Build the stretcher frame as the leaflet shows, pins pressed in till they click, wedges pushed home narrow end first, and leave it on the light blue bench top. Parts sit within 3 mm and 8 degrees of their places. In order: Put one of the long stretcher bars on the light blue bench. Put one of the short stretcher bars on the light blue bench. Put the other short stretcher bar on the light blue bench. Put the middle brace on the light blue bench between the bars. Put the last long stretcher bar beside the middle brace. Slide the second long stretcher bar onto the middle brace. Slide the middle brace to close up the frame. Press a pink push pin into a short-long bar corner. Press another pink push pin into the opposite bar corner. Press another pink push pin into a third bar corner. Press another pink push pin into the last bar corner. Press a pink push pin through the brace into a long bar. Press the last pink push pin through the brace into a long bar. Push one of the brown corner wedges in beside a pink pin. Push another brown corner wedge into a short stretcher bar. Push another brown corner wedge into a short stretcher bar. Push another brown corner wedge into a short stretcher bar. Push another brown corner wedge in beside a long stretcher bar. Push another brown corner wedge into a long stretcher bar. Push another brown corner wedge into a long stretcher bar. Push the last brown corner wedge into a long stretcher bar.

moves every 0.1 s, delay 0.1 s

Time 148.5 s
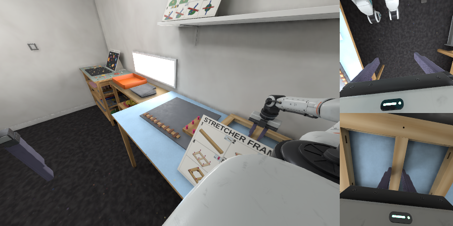C535 R625635369500600500567500426034e615539300 L416570270500600500429500429128e389517201 E455535

R488497489
R488497489
R488497490
R489498491
R491499492e503502494
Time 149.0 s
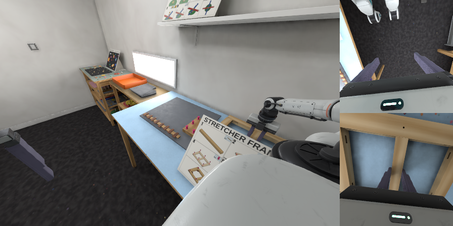C535 R619635364500600501567500426034e617537295 L416570270500600500429500429128e389517201 E455535

R495501495
R498503498
R499503499
R499501500
hold
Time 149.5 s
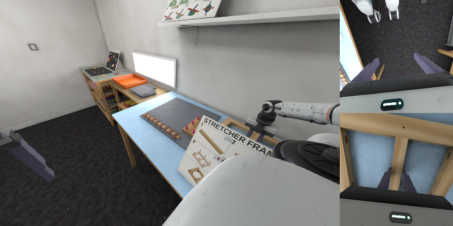C535 R617638362500600500567500426034e618538293 L416570270500600500429500429128e389517201 E455535

hold
R500499500
hold
hold
R500501499500500500515
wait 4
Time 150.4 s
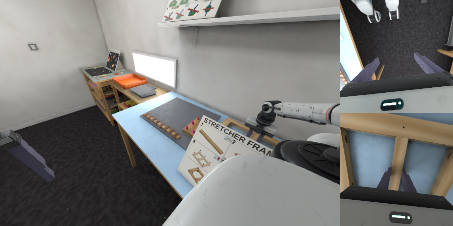C535 R617638362500600500567500426046e618538294 L416571270500600500429500429128e389517201 E455535

hold
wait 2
R500498500
R500496500
R500489500
R500481501
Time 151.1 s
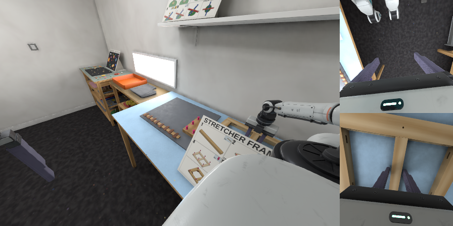C535 R617637362500600500567500426049e618538294 L416571270500600500429500429128e389517201 E455535

R497475501
R491473503500500500483
R479478509
R466485516e495500513
R455490520e492506522
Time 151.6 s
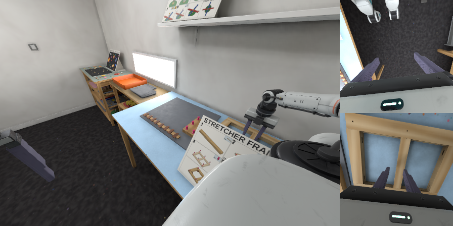C535 R613625364500600501567501426049e618534292 L416570270500600500429500429128e389517202 E455535

R450492522
R447494524
R447495524499499500500
R447494523
R447494523
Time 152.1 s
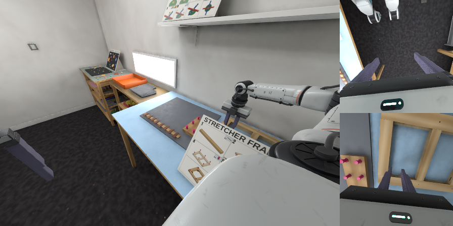C535 R583620377500600499568499426032e611536307 L416570270500600500429500429128e389517201 E455535

R447494524
R448495524
R452497521
R458498518
R472501513
